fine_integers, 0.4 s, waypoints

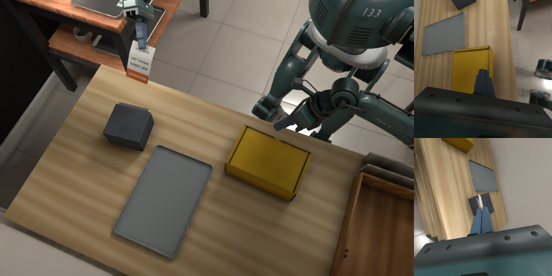R 542 -412 211, 60 61 -52, 56 15 81, 0. L 470 42 145, 40 -46 -80, -90 -5 -42, 0. Base. Camera 917 177 1014, -30 -28 -91, -65 76 -2
54242,-41220,21056,13073,21970,13854,22,47027,4173,14484,20279,-21438,9959,0,0,0,0

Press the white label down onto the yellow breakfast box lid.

53421,-27100,19886,13171,21894,13785,97,53940,15438,13773,19532,-21761,7240,0,6,14,1
